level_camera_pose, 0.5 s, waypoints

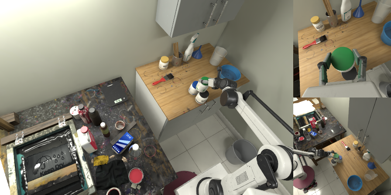R 507 897 750, -16 69 71, 98 0 22, 69. Base. Camera 1101, 6 84 54, 100 -7 0
R627724437484569571598500522069 B500500500

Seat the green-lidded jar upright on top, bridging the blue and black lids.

R627724437484569571598500522112
